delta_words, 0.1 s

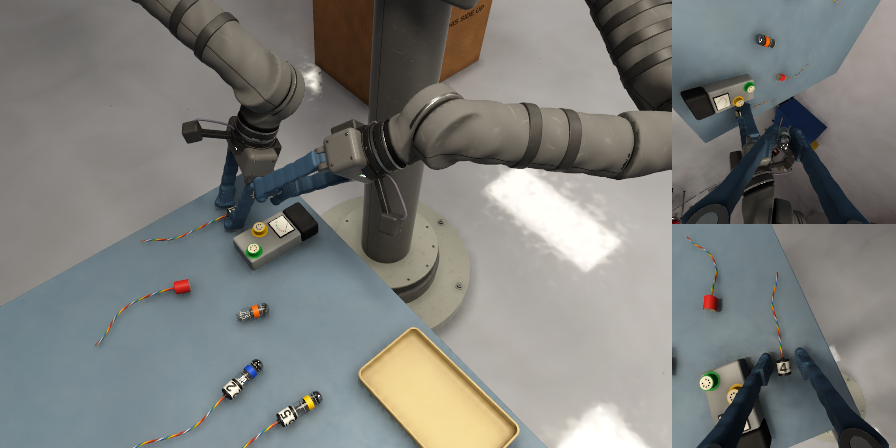R -179 768 608, -34 93 -15, -41 0 91, 35. L -90 610 518, -84 53 7, -50 -74 -45, 17. Camera 786, 0 80 60, 100 0 0

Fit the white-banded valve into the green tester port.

R right 1 down 2 near 2 tipaway 0 open 1 L right 0 tipaway 0 close 17
